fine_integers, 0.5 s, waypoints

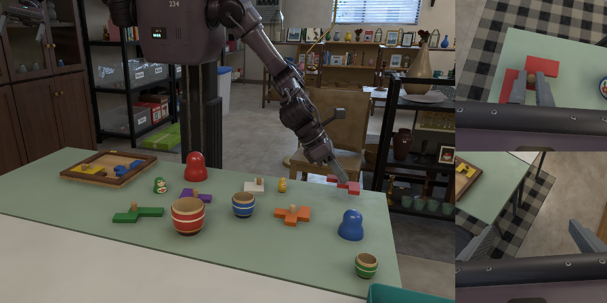R 302 -510 391, 64 22 -73, 54 -81 23, 110. L 361 641 65, -12 63 -77, 98 17 -1, 13. Base. Camera 1236 663 446, -87 -34 -36, -37 93 0
30223,-50978,39117,27589,9606,11475,11000,36136,64113,6455,-16380,-19507,-5837,1270,0,0,0

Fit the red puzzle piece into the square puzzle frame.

30235,-51003,39102,27586,9606,11486,11000,36156,64087,7245,-16341,-19563,-5927,0,-9,-8,0
